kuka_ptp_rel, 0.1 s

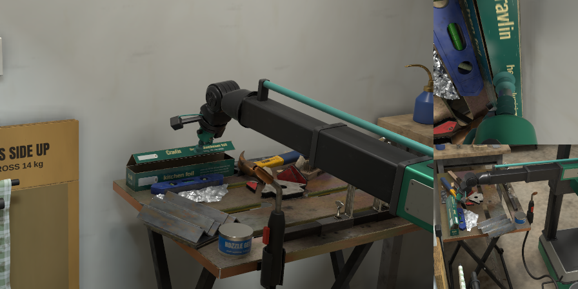R joints 84 93 189 205 -4 -61 -91, 140 -972 82, 0 -54 -84, 13 -84 53, 0. Torso joints 536. Camera 1004 478 648, -51 -80 -31, -85 52 6

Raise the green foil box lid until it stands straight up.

PTP_REL {A1 0.07, A2 0.48, A3 7.8, A4 7.7, A5 0.42, A6 -4.58, A7 -0.11}
